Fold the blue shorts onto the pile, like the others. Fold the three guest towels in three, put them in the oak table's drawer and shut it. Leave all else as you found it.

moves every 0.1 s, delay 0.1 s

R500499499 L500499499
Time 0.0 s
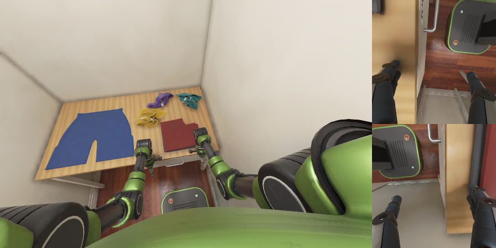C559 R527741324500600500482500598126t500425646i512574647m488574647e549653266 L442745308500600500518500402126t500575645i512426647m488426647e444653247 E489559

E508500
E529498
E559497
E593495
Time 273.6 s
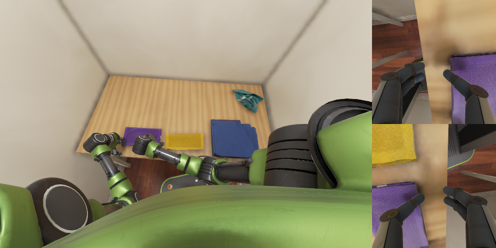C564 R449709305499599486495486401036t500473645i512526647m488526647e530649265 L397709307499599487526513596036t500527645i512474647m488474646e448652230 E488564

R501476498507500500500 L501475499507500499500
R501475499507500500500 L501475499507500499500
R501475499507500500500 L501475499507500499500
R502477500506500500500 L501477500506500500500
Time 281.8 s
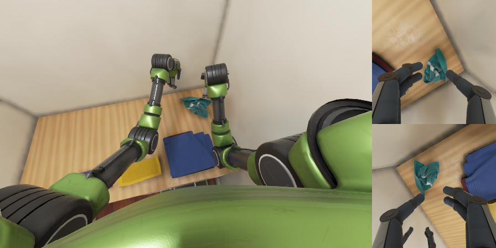C564 R530645371496599513487513402036t500473645i512526647m488526647e546648282 L487654397506599513543486589045t500532645i512470647m488470647e458629293 E488564

R500503499e500503501 L500503499e500503501
R499509498e500509501 L499509498e500509501
R499517498e500518501 L499517498e500517501
R499525498e500524500 L499525498e500524501
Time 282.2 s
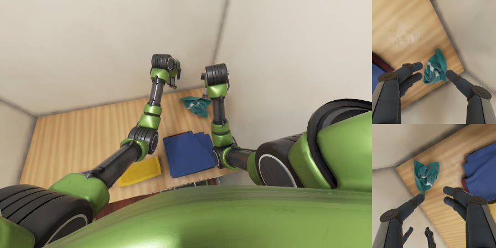C564 R530645371496599513487513402036t500473645i512526647m488526647e546648282 L487655397506599513543486589045t500532645i512470647m488470647e458628293 E488564

R500533499e501528498 L500532499e500528500
R500533499e501529498 L500533499e500529500
R500531499e500529499 L500531499e500528501
R499528499e500528501 L499528499e500528501
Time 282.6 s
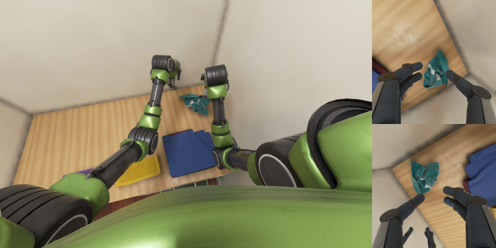C564 R530646371496599513487513402036t500473645i512526647m488526647e546648281 L487656397506599513543486589045t500532645i512470647m488470647e458629293 E488564

R499527499e500528502 L499527498e500527501
R499527499e500528502 L499527499e500527501
R500528499e500528501 L500528499e500527501
R500527499e500528501 L500527499e500527501
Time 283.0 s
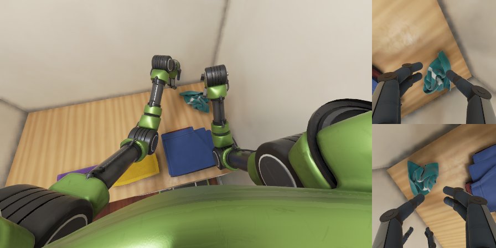C564 R530646371496599513487513402036t500473645i512526647m488526647e546647281 L487656397506599513543486589045t500532645i512470647m488470647e458628293 E488564

R500527498e500528501 L500526499e500527501
R500527498e500528501 L500527499e500527501
R499526498e499528502 L499527499e500527501
R499523499e499527504 L499523499e500527502
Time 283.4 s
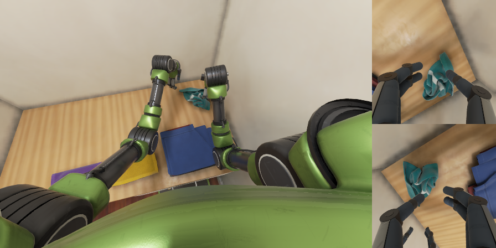C564 R530646371496599513487513402036t500473645i512526647m488526647e546648281 L487656397506599513543486589045t500532645i512470647m488470647e458629293 E488564

R499516499e498522506 L499516499e500522503
hold
hold
L500500498
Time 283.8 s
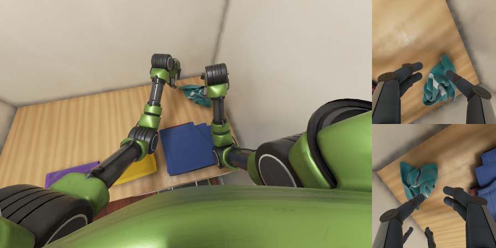C564 R530644370496599513487513402036t500473645i512526647m488526647e546648282 L487654397506599513543486589045t500532645i512470647m488470647e458629293 E488564

hold
hold
hold
L500501501t500503500i500497500m500497500
L501503503t500505500i500494500m500494500
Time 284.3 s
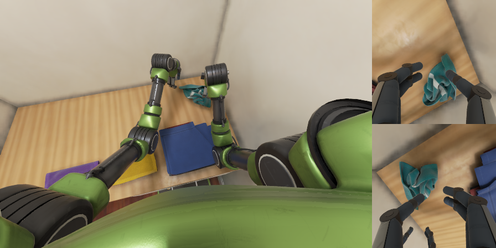C564 R530645371496599513487513402036t500473645i512526647m488526647e546648282 L487654397506599513543486589045t500532645i512470647m488469647e458629293 E488564

L504506506m500495500
L506509510500499500500
L508514514
L510518517500498500500
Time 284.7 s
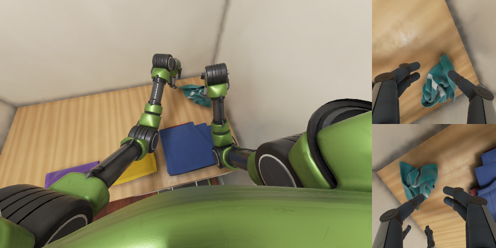C564 R530645371496599513487513402036t500473645i512526647m488526647e546648282 L488656399506599513542486590055t500536645i512464647m488465646e459627295 E488564

L510521518
L510523518500498500500
L509523516
L507524514501498500500
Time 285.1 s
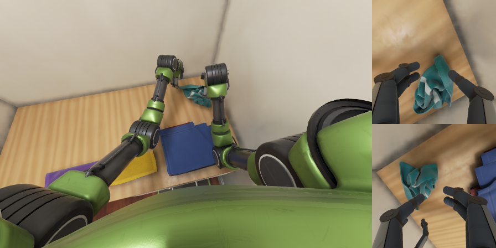C564 R530645371496599513487513402036t500473645i512526647m488526647e546648282 L491663405505599512541487590055t500537645i512464647m488464646e461623299 E488564

L506525511
L505527508
L504528506500499499500
L503528505
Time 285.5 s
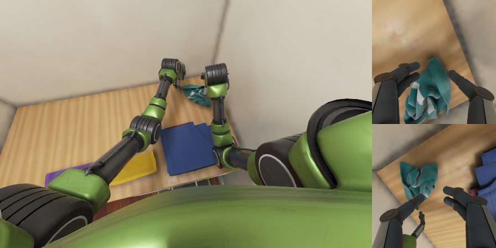C564 R530645371496599513487513402036t500473645i512526647m488526647e546648282 L493672409505599513539486591055t500537645i512464647m488464646e462619302 E488564

L502526503
L501522502
L501516500501500500500
L500511499
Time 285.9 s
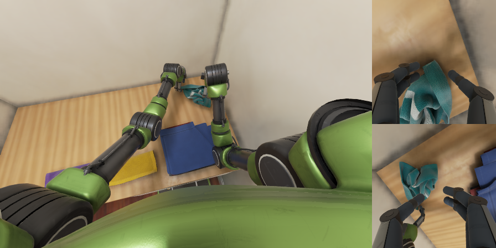C564 R530645370496599513487513402036t500473645i512526647m488526647e546648282 L494680410506599512539487591055t500537645i512464647m488464646e463617304 E488564

hold
hold
hold
hold
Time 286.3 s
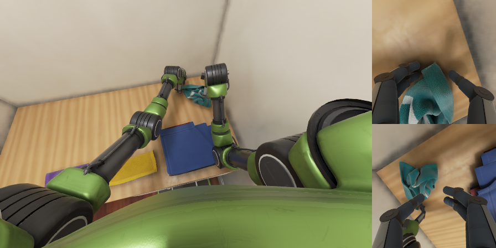C564 R530645371496599513487513402036t500473645i512526647m488526647e546648282 L494682411506599513539486591055t500537645i512464647m488464646e463617304 E488564

Lt500492500i500508500m500508500
Lt500488500i500512500m500512500
Lt500488500i500512500m500512500
Lt500488500i500512500m500512500
L500499499t500494500i500505500m500505500
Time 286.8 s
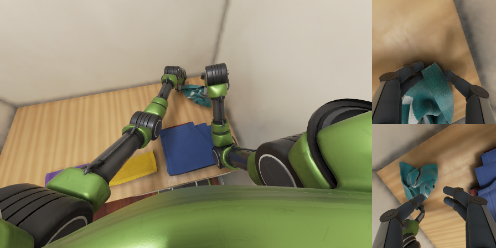C564 R530645371496599513487513402036t500473645i512526647m488526647e546648282 L494682411506599513539486591032t500525645i512475647m488476647e463617304 E488564

Lt500491497i500507498m500507498
Lt500480492i500516495m500516495
Lt500472486i500523491m500523491
L499499499i500520492m500520492
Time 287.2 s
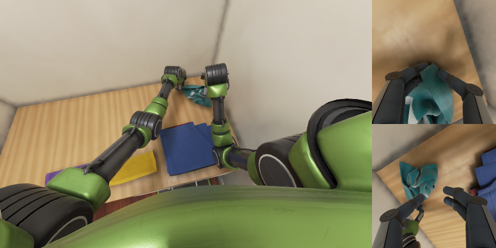C564 R530645371496599513487513402036t500473645i512526647m488526647e546648282 L494682411506599513539486591004t500509641i512488644m488488644e463617304 E488564

Lt500484492i500514494m500515494
L499499500t500487494i500511496m500512495
Lt500489496i500509497m500510497
L500499501t500491497i500508498m500509497
L500499501t500494498i500506498m500507498
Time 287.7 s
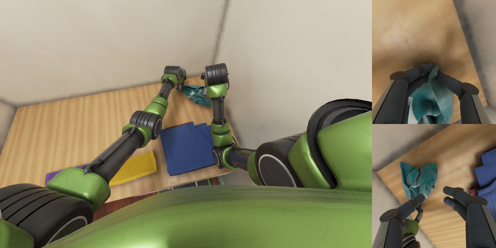C564 R530645371496599513487513402036t500473645i512526647m488526647e546648282 L494682411506599513539486591000t500507641i512490644m488489644e463616305 E488564

L500499501t500496499i500505499m500506498
L500499501t500499501i500502500m500504500
Lt500501501i500501500m500502500
L499499501t500502501i500500501m500501500
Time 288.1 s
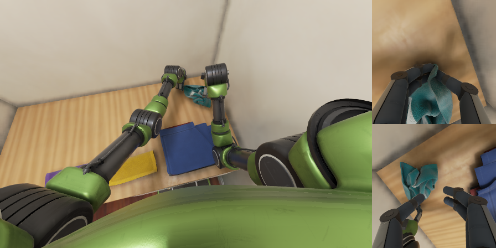C564 R530645371496599513487513402036t500473645i512526647m488526647e546648282 L495682412506599513539486591001t500508642i512490645m488489646e464614306 E488564

Lt500502502
L499498501t500502502i500499501
Lt500502501m500500501
hold
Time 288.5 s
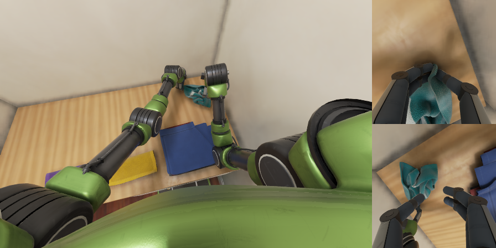C564 R530645371496599513487513402036t500473645i512526647m488526647e546648282 L495682413506599513539486591004t500511644i512490646m488489646e464613307 E488564

Lt500501500
hold
hold
Lt500500501
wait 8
L499498498
L500496498
L500494498
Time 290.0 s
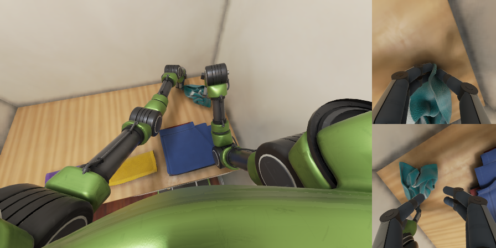C564 R530645370496599513487513402036t500473645i512526647m488526647e546648282 L495682413506599513539486591006t500512645i512489646m488489647e464613307 E488564

L501492498
L501492498
L501493498
hold
